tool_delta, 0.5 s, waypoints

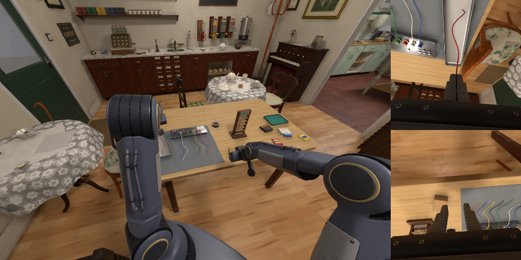R 217 599 449, -12 87 48, -97 -1 -24, 29. L -233 502 606, -21 84 51, -92 0 -38, 0. Camera 1457, 0 66 75, 100 0 0

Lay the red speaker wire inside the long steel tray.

R500500500 L474501587500509500502
